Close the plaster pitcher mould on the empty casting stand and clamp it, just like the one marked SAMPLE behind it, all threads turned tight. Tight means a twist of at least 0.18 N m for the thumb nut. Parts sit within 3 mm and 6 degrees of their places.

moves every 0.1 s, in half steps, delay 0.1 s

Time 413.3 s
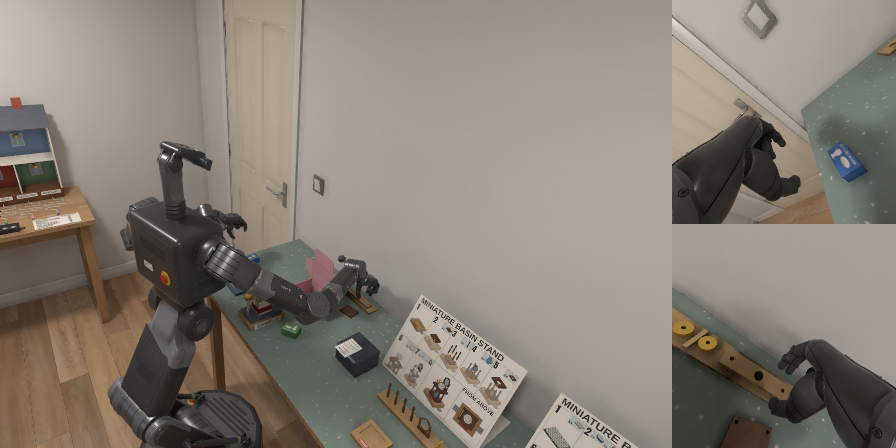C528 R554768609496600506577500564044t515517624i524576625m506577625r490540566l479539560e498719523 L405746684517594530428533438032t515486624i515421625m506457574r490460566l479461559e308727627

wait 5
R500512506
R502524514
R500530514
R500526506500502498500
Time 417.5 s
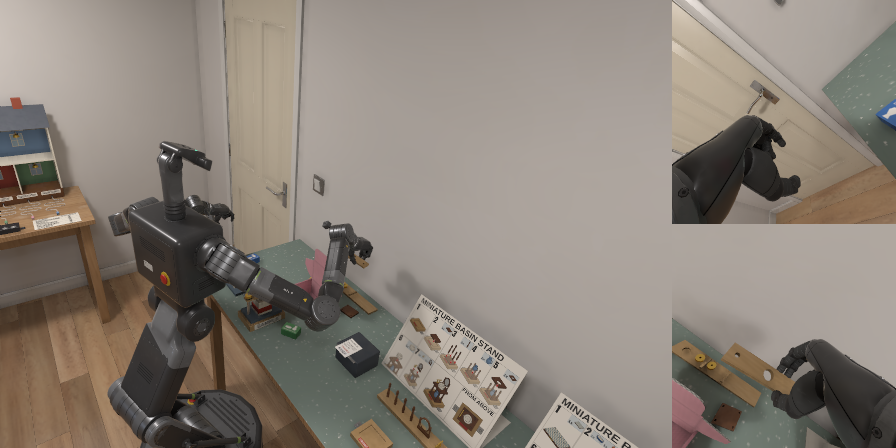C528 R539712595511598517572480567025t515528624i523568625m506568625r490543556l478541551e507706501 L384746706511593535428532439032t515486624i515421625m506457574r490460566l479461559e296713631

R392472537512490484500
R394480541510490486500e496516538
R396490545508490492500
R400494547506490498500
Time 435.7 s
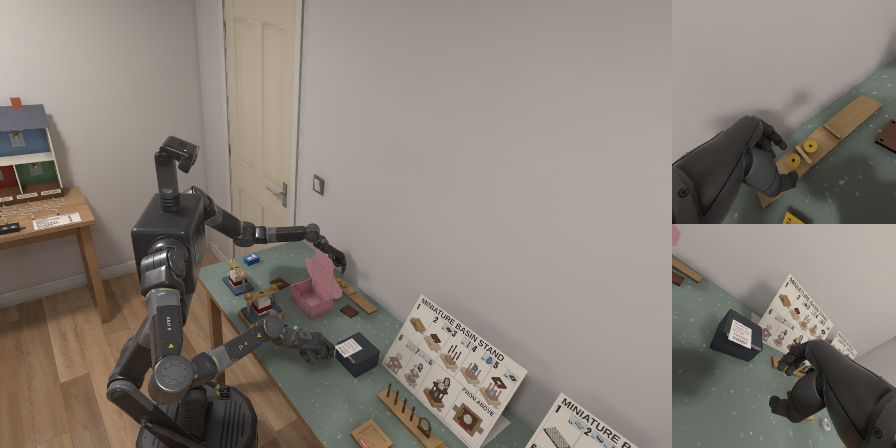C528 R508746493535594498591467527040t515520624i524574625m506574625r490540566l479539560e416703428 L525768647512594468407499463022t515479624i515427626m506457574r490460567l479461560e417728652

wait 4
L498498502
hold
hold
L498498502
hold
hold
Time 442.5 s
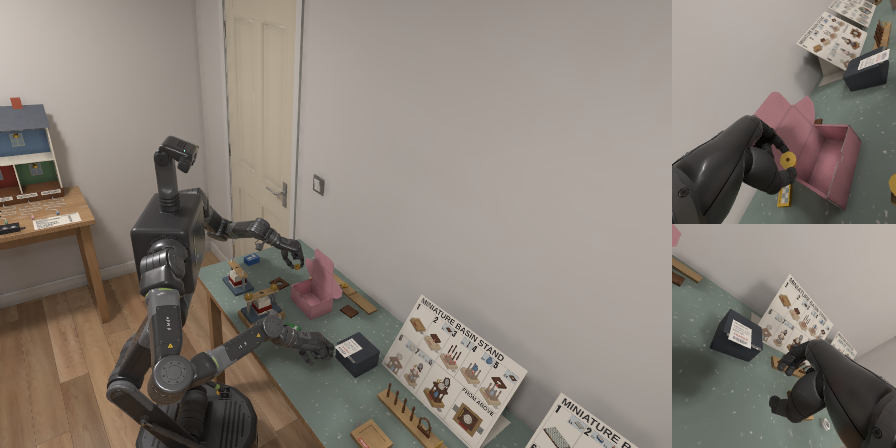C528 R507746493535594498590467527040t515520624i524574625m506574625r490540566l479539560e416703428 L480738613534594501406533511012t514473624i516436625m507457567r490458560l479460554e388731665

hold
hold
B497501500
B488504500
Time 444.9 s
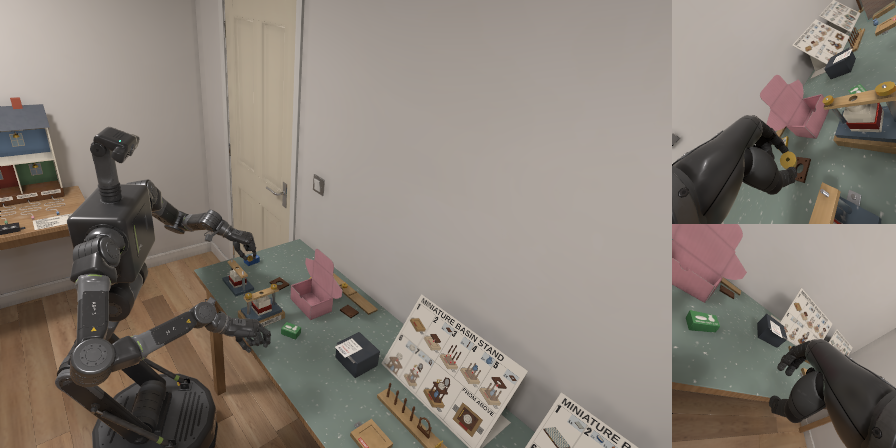C528 R456746503535594498590467526040t515520624i524574625m506574625r490540566l479539560e364703438 L429738623534594501406533511012t515473624i515436625m507457568r490459561l479460555e337731675

L494470500492502510500
L486452500486504516500
L478450500482504520500
L474482500480506524500
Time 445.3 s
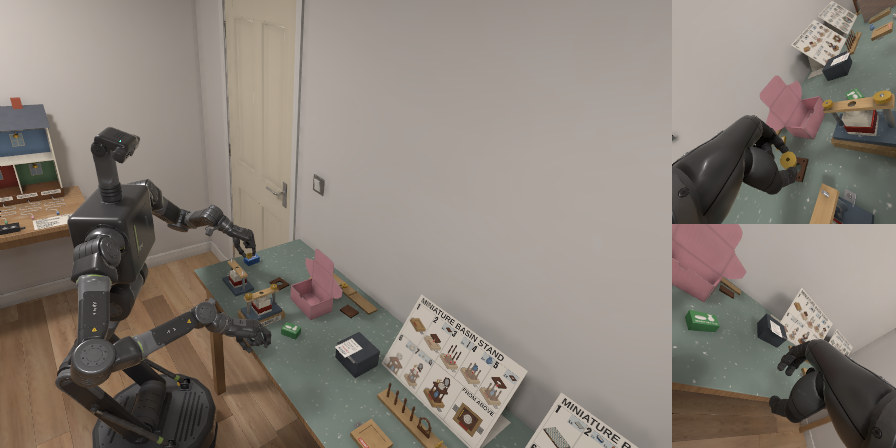C528 R456746503535594498591467526040t515520624i524574625m506574625r490540566l479539560e364703438 L428734622528596495405528511012t515473624i515436625m507457568r490459561l479460555e340729677

L476530498478506526500t500496500i501505499
L484562500478506526500
L492570502478504524500t500496499
L498566504480504522500
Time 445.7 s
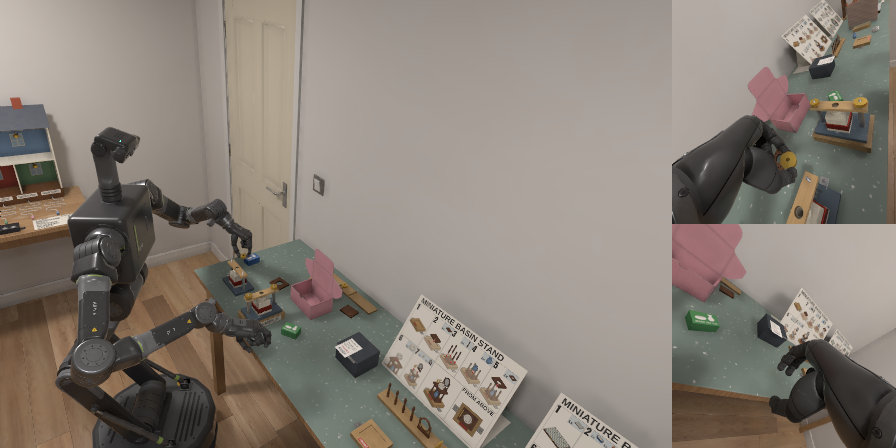C528 R456746503535594498591467526040t515520624i524574625m506574625r490540566l479539560e364703439 L422737621510597480402513512012t515474625i515436625m507457568r490459561l479460555e338727679

L502556504482504518500
L502540502488504512500
L502526502492502508500
L500514502
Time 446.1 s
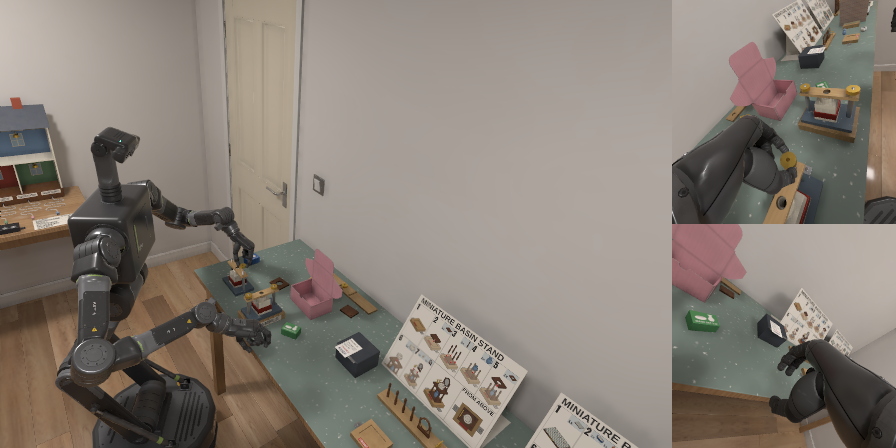C528 R456746503535594498591467526040t515520624i524574625m506574625r490540566l479539560e364703439 L422748621497595468401502514012t515473624i516436625m507457568r490459561l479460555e335728679

hold
L500498500500500500500
L500498500
hold
hold
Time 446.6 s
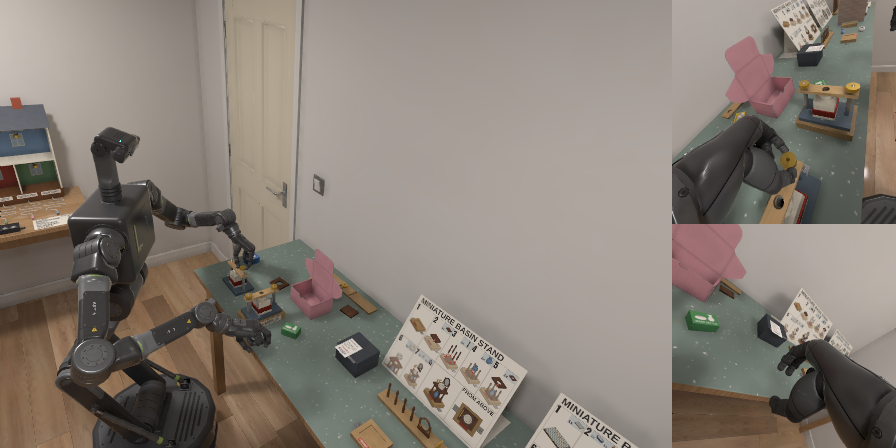C528 R456746503535594498591467526040t515520624i524574625m506574625r490540566l479539560e364703439 L422750621495594466401500514012t515473624i516436625m507457568r490459561l479460555e335728678

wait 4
L498502500
L498506500
L498510500498500500500
L500510500
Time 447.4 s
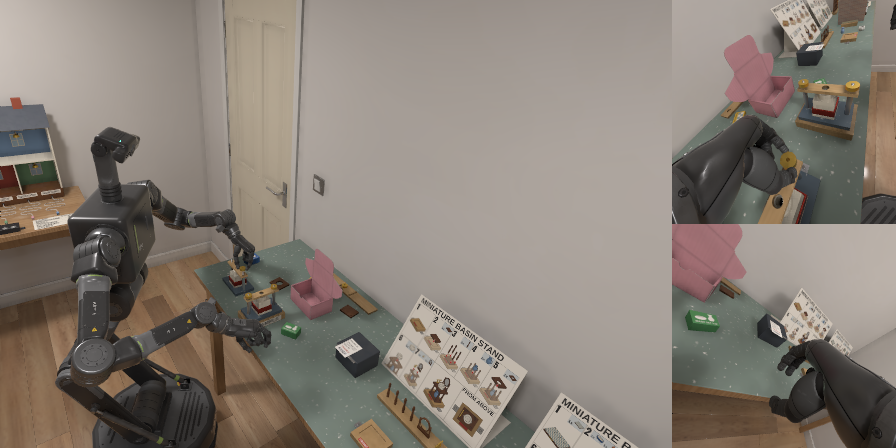C528 R456746503535594498591467526040t515520624i524574625m506574625r490540566l479539560e364703439 L422751621495594466401500514012t515473624i516436625m507457568r490459561l479460555e334728678

L500510502
L500512502
L500510500
L498508500
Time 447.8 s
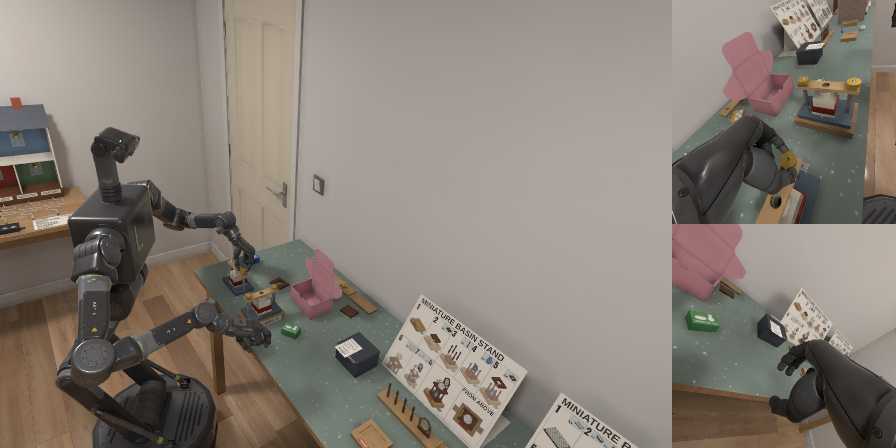C528 R456746503535594498591467526040t515520624i524574625m506574625r490540566l479539560e364703439 L422754621495594465401500514012t515473624i516436625m507457568r490459561l479460555e333729678

L498506500
L498506502
hold
hold
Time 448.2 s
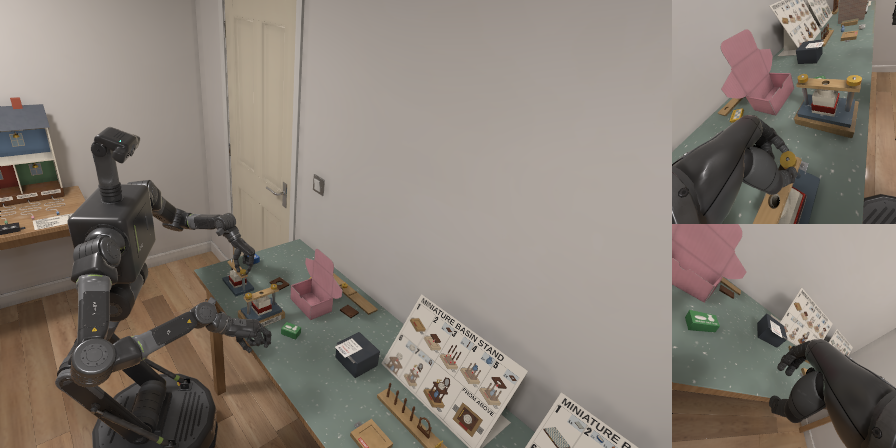C528 R456746503535594498591467526040t515520624i524574625m506574625r490540566l479539560e364703439 L422755621495594465401500514012t515473624i515435626m507457568r490459561l479460555e333730677

L500498500t501495499i500506498r500499499
Li500507498m500499499l500500499
Lr500499498
hold
Lm500500499
hold
Lt501496500i501505499
Lt500499500i500501500
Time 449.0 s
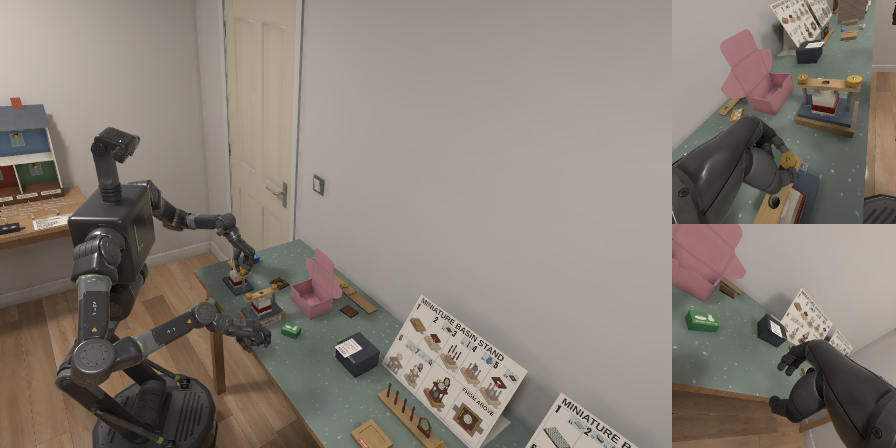C528 R456746503535594498591467526040t515520624i524574625m506574625r490540566l479539560e364703439 L422755621495594465401500514012t515473624i515435625m507456566r490458559l478460554e333730677

L498500502t500501500i500499500m500500501
Lt500501500i500499500
Lt500502500i500498500
Lt500503500i500498500
Lt500502500i500498500
L500498500
Li500498500m500500502r500500502l500500502
Lm499501505r500500503
L496500506502500500500t500501500m499500505r500499504
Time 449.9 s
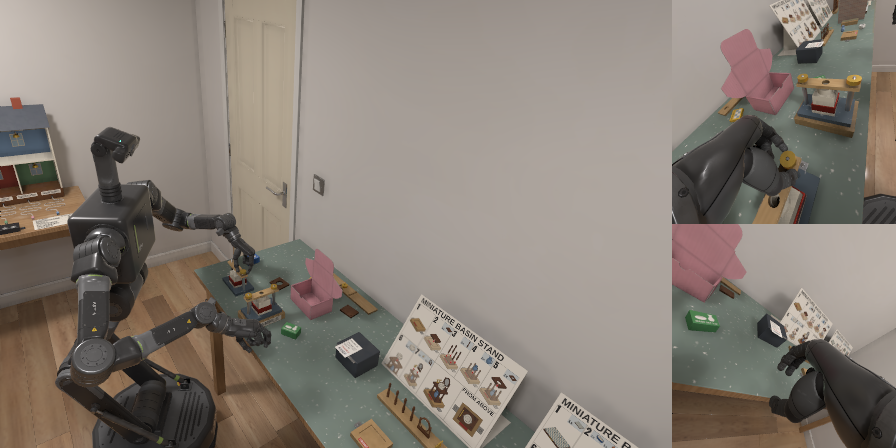C528 R456746503535594498591467526040t515520624i524574625m506574625r490540566l479539560e364703439 L422755621495594465401500514017t515476624i515431626m507456567r490458559l478460554e333730677

L478502524506500498500m500501504r500500502l500500502
L466504536510500498500m500500502r500500502
L480502512512500498500m500500502l500500502
L500500482512498500500r500500502
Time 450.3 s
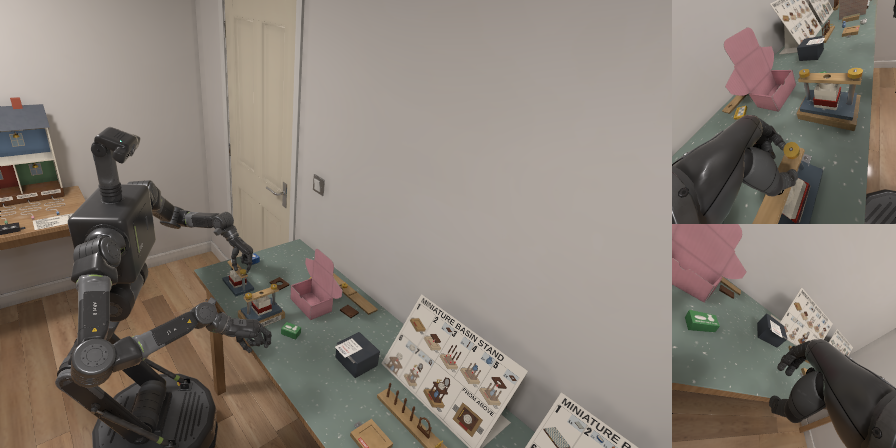C528 R456746503535594498591467526040t515520624i524574625m506574625r490540566l479539560e364703438 L418756625496595469401500514020t515477624i515426626m506457573r490458563l478460557e328727680

L506498464512498498500r500501501l500500502
L498498458512500498500i501502500r500501501
L484498456512502500500i502505499r500501501l501500501
L486498460512500500500i502509499l501501501
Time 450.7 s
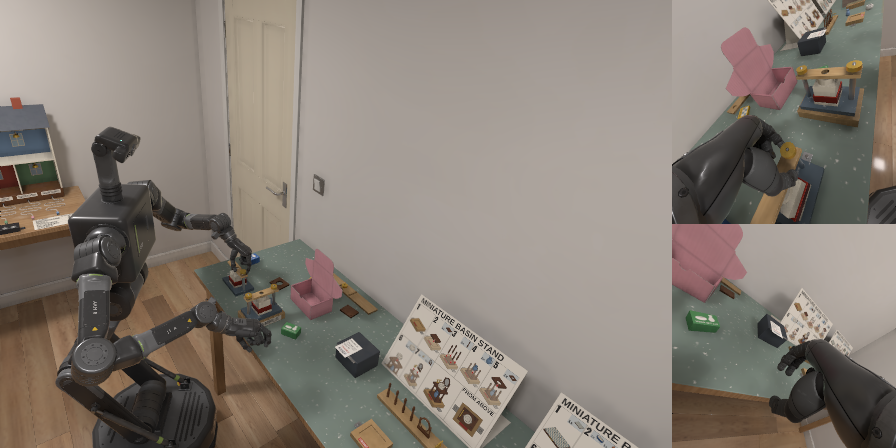C528 R456746503535594498591467527040t515520624i524574625m506574625r490540566l479539560e364703439 L419756622498597478401501512022t515477624i514424626m506457574r490459564l478460559e332730677

L524498470512500498500i502511498r500501501
L560498484512500498500i501509499
L548498508512500498500i499500500
L512498526512498498500i499497501
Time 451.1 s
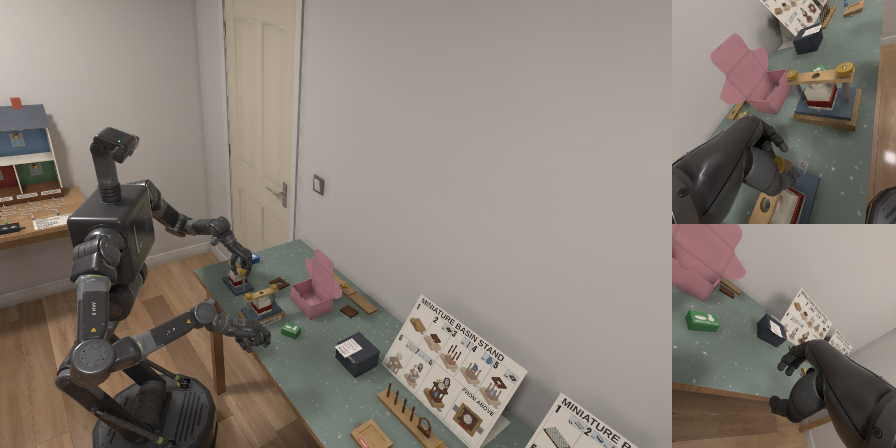C528 R456746503535594498590467526040t515520624i524574625m506574625r490540566l479539560e364703438 L423756616498599486401500512017t515477624i516433625m506457574r490460566l479461560e341734671

L494498532512498498500
L498498534512498498500
L512498536512500498500t494497499
L512500534512500498500t493494499
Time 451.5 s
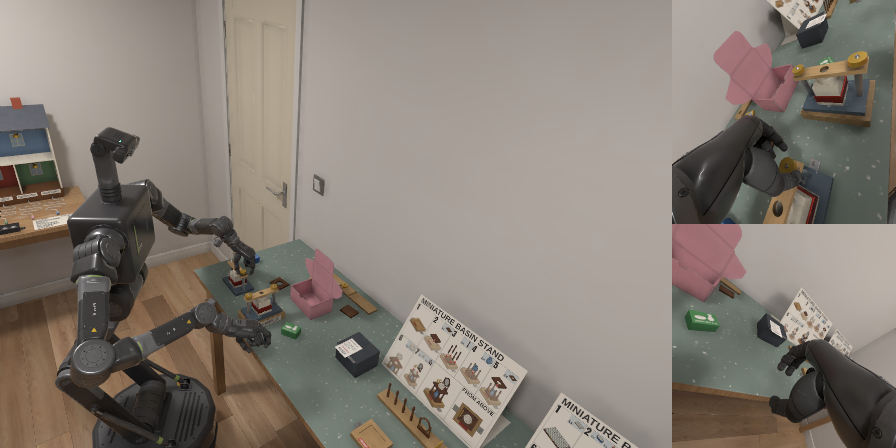C528 R456746503535594498590467526040t515520624i524574625m506574625r490540566l479539560e364703438 L424756621499600495401500511023t519481625i515430626m506457574r490460566l479461560e341732673

L474500526t495492499
L436500512
L450498492500498500500t502500500
L488498474
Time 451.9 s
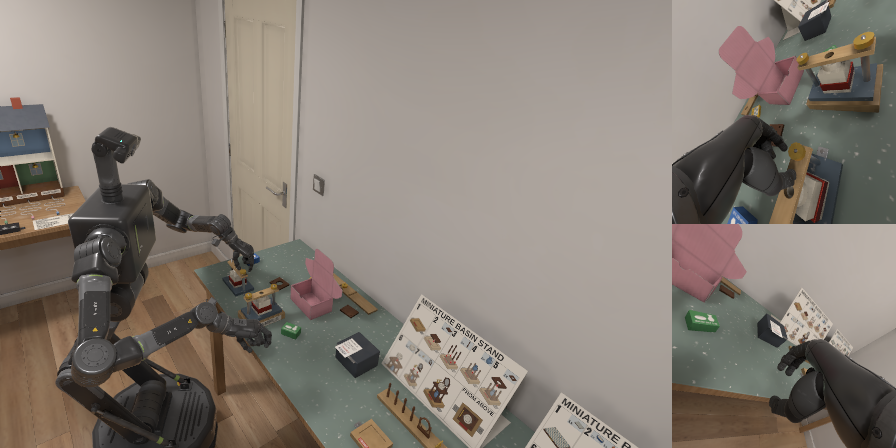C528 R456746503535594498591467526040t515520624i524574625m506574625r490540566l479539560e364703439 L420756626500600500401500511016t513475624i515430626m506456574r490460566l479461560e336730677

L506498466
L500498462t501501500
L486500460500500500500
L486500464i502508499
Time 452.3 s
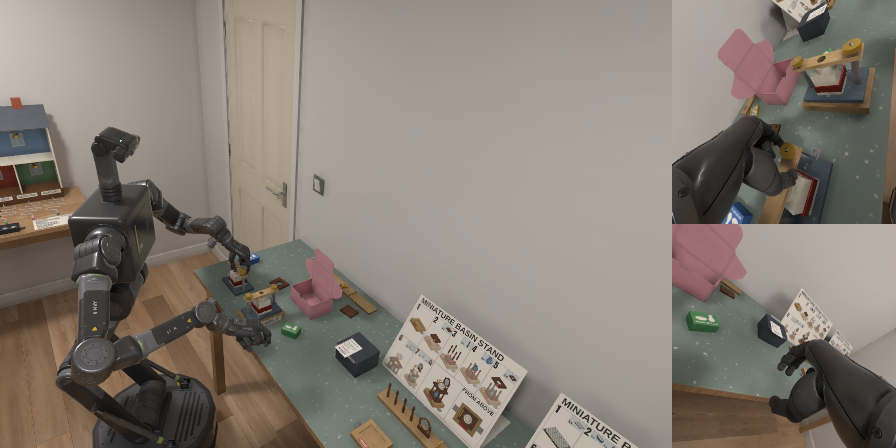C528 R456746503535594498591467527040t515520624i524574625m506574625r490540566l479539560e364703439 L419756621500600500400500510021t515476624i514423626m506456574r490460566l479461560e338732673

L526500472i502510498
L562498490i501509498
L548498510i500501500
L512500528i499498501
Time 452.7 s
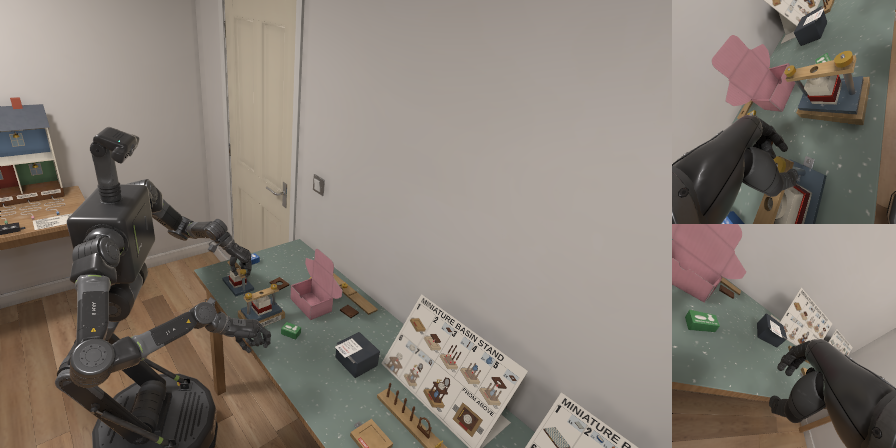C528 R456746503535594498590467526040t515520624i524574625m506574625r490540566l479539560e364703438 L423756616500600501400500509017t515476624i516432624m506457574r490460566l479461560e344735668

L494500536500498500500
L498498538t495500500
L512498540t492498500
L512500538500498500500t492495500
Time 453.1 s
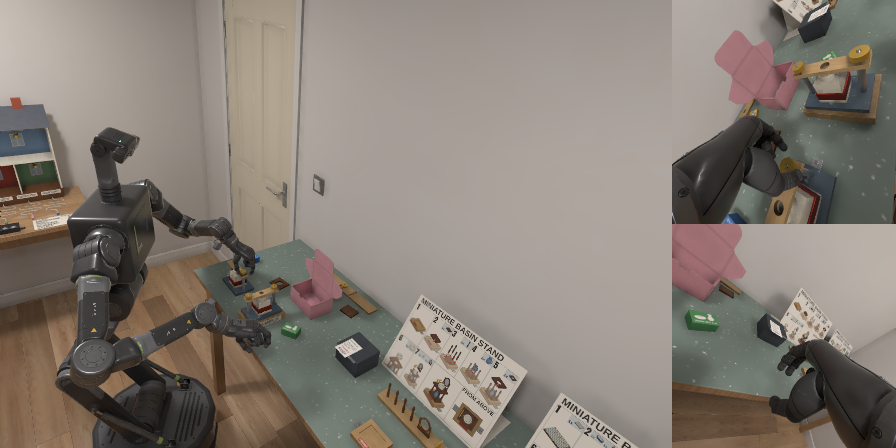C528 R456746503535594498591467526040t515520624i524574625m506574625r490540566l479539560e364703438 L424756620500600500400500509023t521481625i515430625m506457574r490460566l479461560e343733671

L472500528t494493499
L436500510t499496499
L450498490t502500500
L488498474
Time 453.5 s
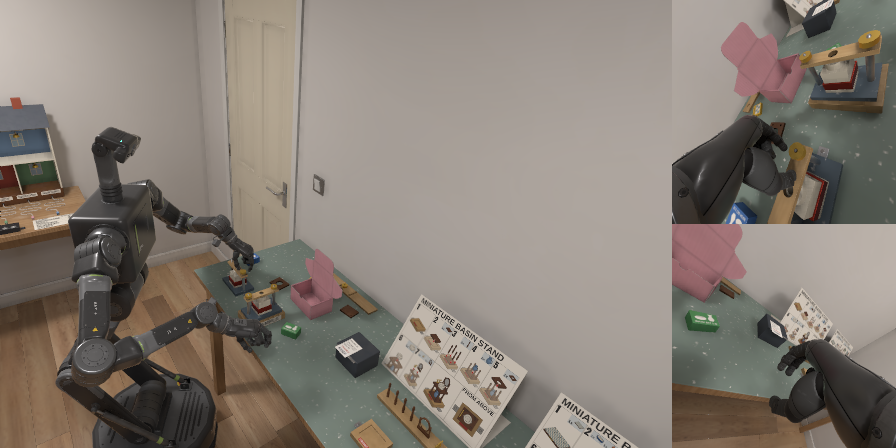C528 R456746503535594498591467527040t515520624i524574625m506574625r490540566l479539560e364703439 L420756626500600500400500508017t512476624i515430625m506457574r490460566l479461560e337731676

L506500466500498500500
L502500462
L488500460i502505499
L488498462i502508499
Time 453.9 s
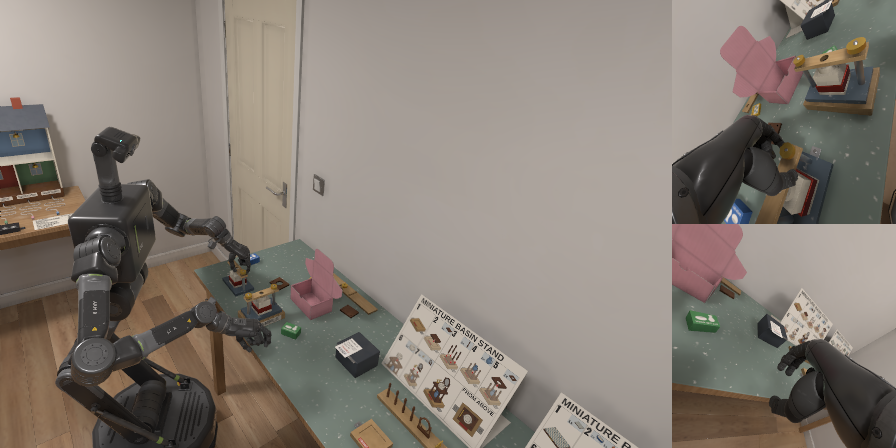C528 R456746503535594498591467527040t515520624i524574625m506574625r490540566l479539560e364703439 L419756621501600501400501506022t515477625i513424626m506457574r490460566l479461560e338734672

L526498474i502510499
L562498492i501509499
L548498514500498500500i500501500
L510500528i499498500
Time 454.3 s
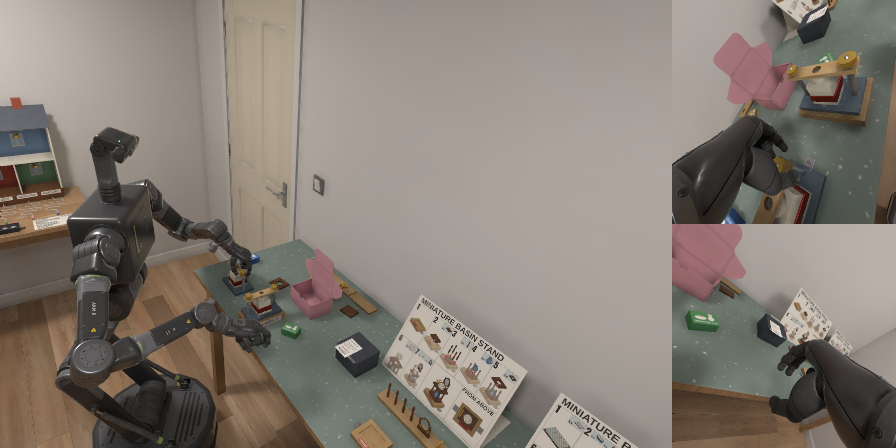C528 R456746503535594498590467526040t515520624i524574625m506574625r490540566l479539560e364703438 L423756616500600501400500507017t515477625i516432625m506457574r490460566l479461560e345736667

L492500534
L498498538
L510500540t493498499i500499500
L510500538500498500500t493495499
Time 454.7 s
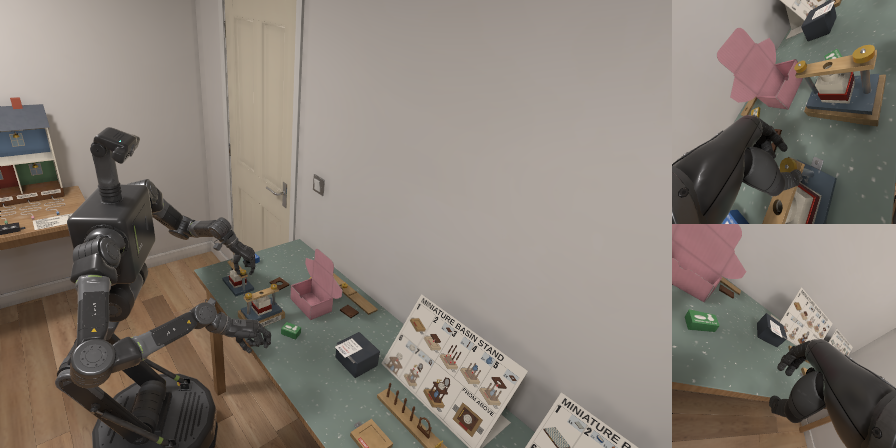C528 R456746503535594498591467526040t515520624i524574625m506574625r490540566l479539560e364703438 L424756620500600500400500506022t520481625i515430625m506456574r490460566l479461560e343734670

L472500526t494492498
L436500510t499495499
L452498490t501499500
L490498474t503501500
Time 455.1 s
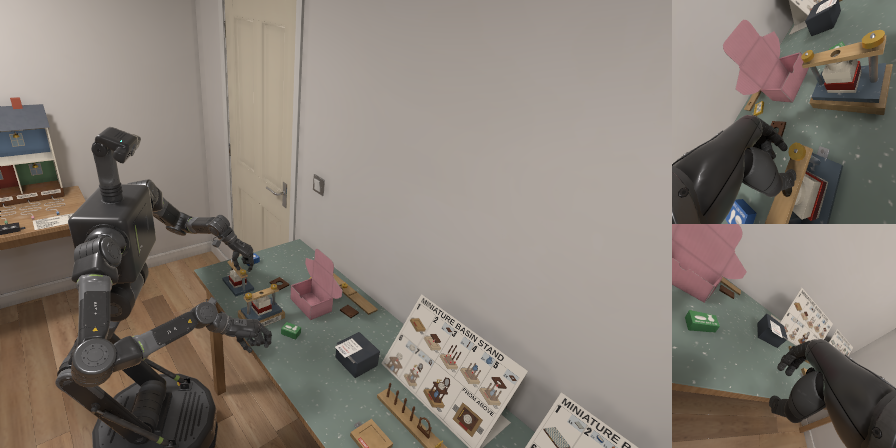C528 R456746503535594498591467527040t515520624i524574625m506574625r490540566l479539560e364703439 L419756626500600500400500505017t512475624i515430625m506456574r490460566l479461560e336732674

L508498466500498500500
L502498462t501501500
L488500460
L488500464i502508500
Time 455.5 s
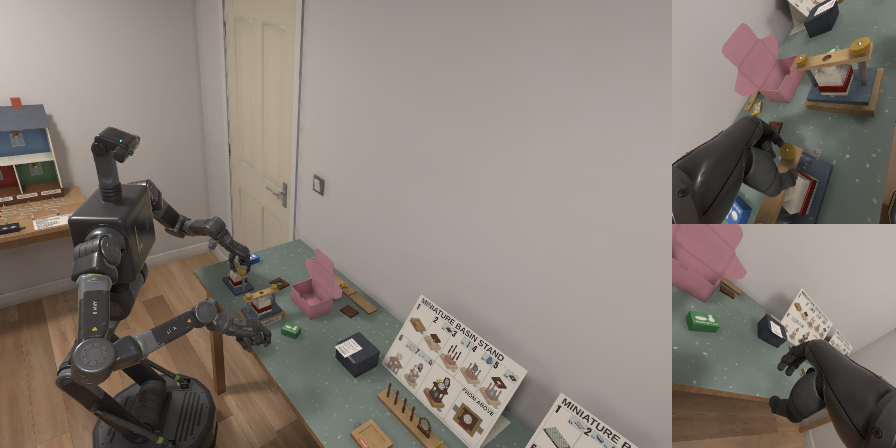C528 R456746503535594498591467527040t515520624i524574625m506574625r490540566l479539560e364703439 L419756621500600500400500503021t515476624i514424626m506456574r490460566l479461560e338735671

L526500476500500500500i502510500
L562498494i501509499
L548498512i500501500
L510498526i499498500
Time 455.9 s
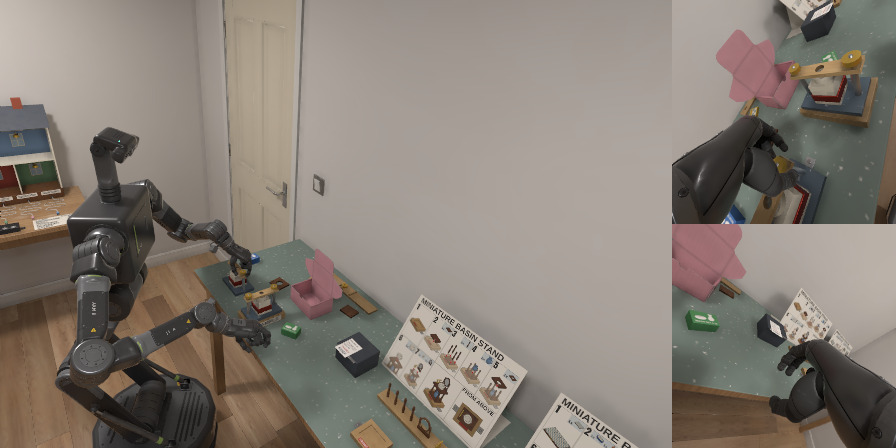C528 R456746503535594498590467526040t515520624i524574625m506574625r490540566l479539560e364703438 L423756616500600501400500503017t515477624i516432626m506457574r490460566l479461560e344737666

L492498536500498500500
L496498538
L508500542t493498500
L510500538t493495500e490484524
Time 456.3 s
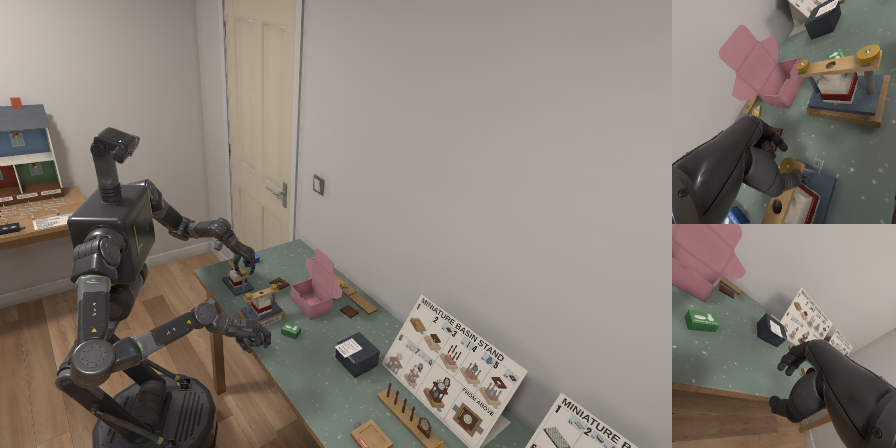C528 R456746503535594498591467526040t515520624i524574625m506574625r490540566l479539560e364703438 L424756621500600500400500503022t520481625i515430626m506456574r490460566l479461560e343735669

L472500526500498500500t494492500e466484530
L436500508t499496500
L452498488t501500500
L490498474t502501500
